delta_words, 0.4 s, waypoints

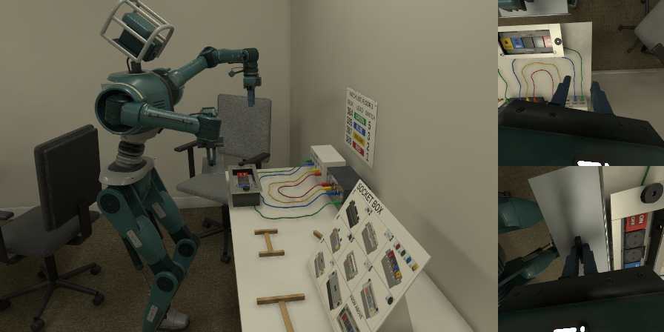R -177 607 1753, 1 100 0, 100 -1 9, 10. L 0 390 1920, 0 100 -1, 18 1 98, 38. Base. Camera 728, -1 34 94, 100 3 0

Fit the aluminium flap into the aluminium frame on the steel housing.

R right 88 down 1 near 46 tipaway 1 close 3 L right 0 B500500500
